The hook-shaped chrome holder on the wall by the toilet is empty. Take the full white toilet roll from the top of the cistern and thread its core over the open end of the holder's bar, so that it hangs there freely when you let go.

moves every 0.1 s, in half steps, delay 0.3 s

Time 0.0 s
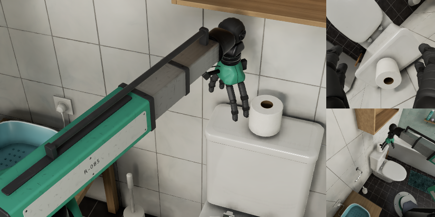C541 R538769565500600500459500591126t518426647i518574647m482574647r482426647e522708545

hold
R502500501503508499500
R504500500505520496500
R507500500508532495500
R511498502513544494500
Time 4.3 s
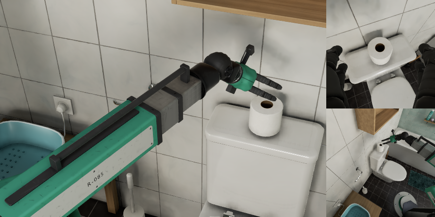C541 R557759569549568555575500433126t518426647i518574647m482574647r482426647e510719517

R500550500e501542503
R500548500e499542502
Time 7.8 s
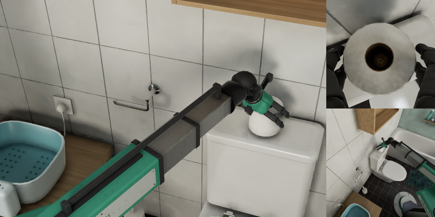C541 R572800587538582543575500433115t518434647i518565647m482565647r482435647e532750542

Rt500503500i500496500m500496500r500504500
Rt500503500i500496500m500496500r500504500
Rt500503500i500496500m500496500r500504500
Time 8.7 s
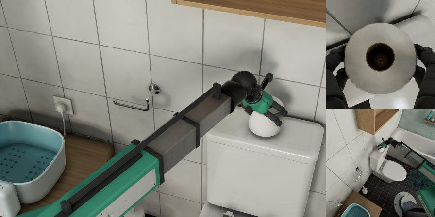C541 R572800587538582543575500433100t518441647i518557647m482557647r482442647e532750542

Rt500511501i500482501m500482501r500520501
R500498500t500511501i500482501r500519501
R498492499505500496500
R498484496511500490500m500483500
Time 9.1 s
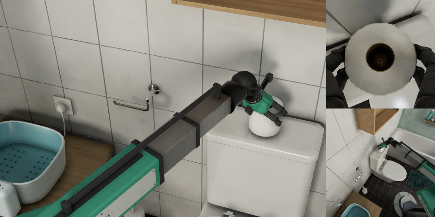C541 R572801587538582543575500433096t518443647i518555647m482555647r482444647e532750542

R493472496515500483500i500484500m500484500
R487462495517498475500
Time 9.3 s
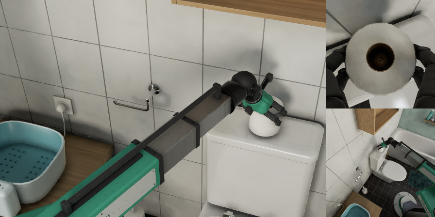C541 R572800587539582543575500433092t518445647i518553647m482553647r482446647e531750541

R474456496513496470500
R463458499506494466500
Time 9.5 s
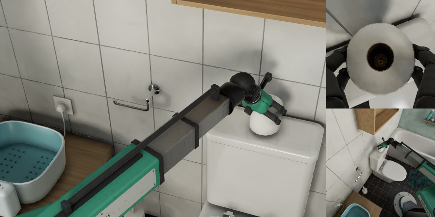C541 R572799587541579546575500433090t518446647i518553648m482552648r482446647e530750540

R448464506497492466500
R437470509490492466500
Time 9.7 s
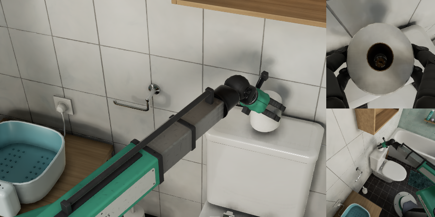C541 R571794586548572551575497434088t518447647i518551647m482551647r482447647e525750536

R426476514486494468500
R419482522482494471500
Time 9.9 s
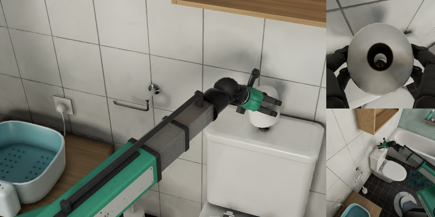C541 R567790586555564553575489435087t518447647i518551647m482551648r482448647e517750534

R413486525477494472500
R407486526476494474500
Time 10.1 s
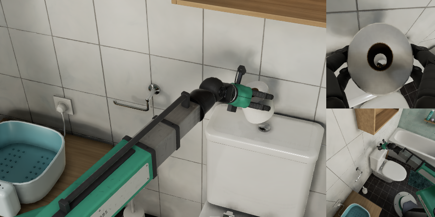C541 R558785588563557552575473439087t518447647i518550648m482550648r482448647e502750536

R404486529478494475500
R403488533477496477500
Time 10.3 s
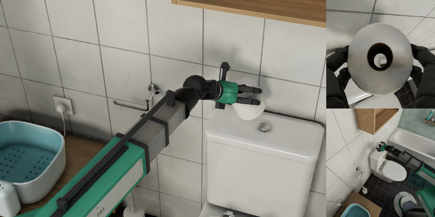C541 R549783590568554549573461444087t518447647i518550648m482550648r482448647e491750539

R402488535476496478500
R402488535476496478500
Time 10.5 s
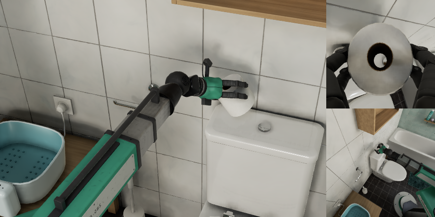C541 R541782593571552547570451448086t518447647i518550648m482550648r482448647e486750541

R402488535477496479500
R403488537476496481500
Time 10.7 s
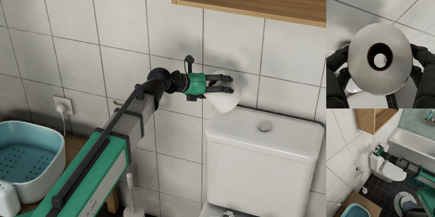C541 R530781596575550543566441454086t518447647i518550648m482550648r482448647e475750546

R405488538478498482500
R405488538480498483500
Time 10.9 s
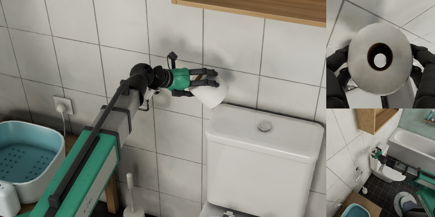C541 R519779600579547540561431461086t518447647i518550648m482550648r482448647e464750552

R405488538480496483500
R405486541480496483500
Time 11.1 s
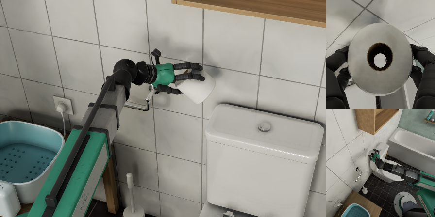C541 R508778604582545537556423469086t518447647i518550648m482550648r482448647e453750557

R407486542479498485500
R407488542480498486500
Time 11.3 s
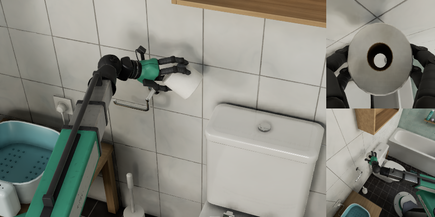C541 R495776610585542533550416477086t518447647i518550648m482550648r482448647e438750566

R406486544482498487500
R406486544483498485500
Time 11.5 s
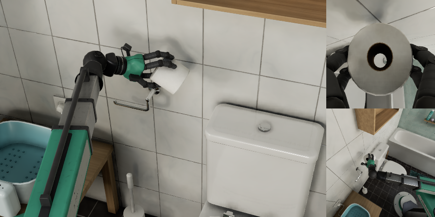C541 R487774613586540531546413483086t518447647i518550648m482550648r482448647e433750569

R408486545482498487500
R409484546482498487500
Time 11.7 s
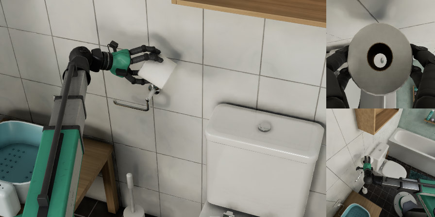C541 R474773619589537529540409492086t518447647i518550648m482550648r482448647e418750578

R408484548482498487500
R410484549482500487500
